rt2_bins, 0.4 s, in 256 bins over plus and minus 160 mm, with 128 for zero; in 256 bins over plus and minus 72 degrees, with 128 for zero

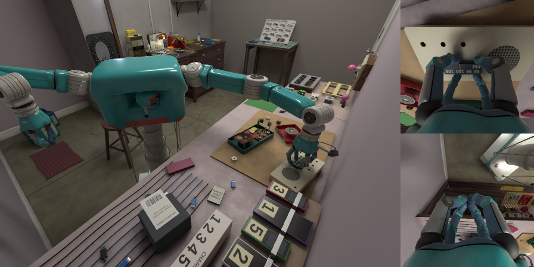R 369 -318 177, 0 1 -100, 3 100 1, 5, tips 0 -9 124, 9 0 124, 0 9 123, -9 0 123. L 544 602 58, 0 1 -100, 96 -28 0, 38, tips 0 25 124, 26 0 124, 0 -26 124, -25 0 124. Base. Camera 984 138 598, -79 13 -60, 18 98 -2

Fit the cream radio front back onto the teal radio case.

0 128 128 128 128 128 128 247 128 128 128 128 128 128 128 128 128 128 128 128 128 128 129 128 128 128 217 128 115 121 110 128 118 128 149 117 147 128 117 128 128 128
